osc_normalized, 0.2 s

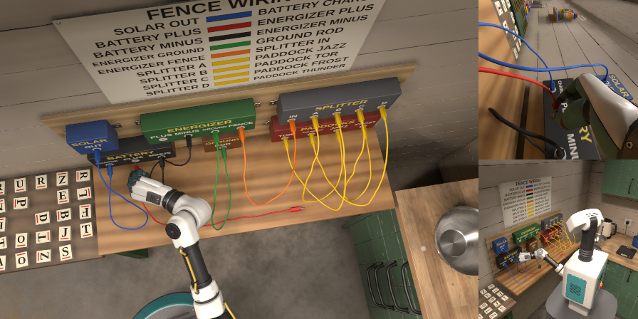R 607 -149 103, 84 14 -53, 12 90 42, 1, tips 16 38 123, 15 61 126, 6 45 63, -10 43 56, -22 42 51. Base. Camera 244 -340 1293, 26 -8 -96, -29 -96 0

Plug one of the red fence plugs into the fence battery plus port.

[0.022, -0.001, -0.001, 0.000, 0.000, 0.000, 1.00, 0.000, 0.000, 0.000, 0.000, 0.000, 0.000, 0.000, 0.000, 0.000, 0.000, 0.000, 0.000, 0.000, 0.000, 0.000, 0.000, 0.000, 0.000]
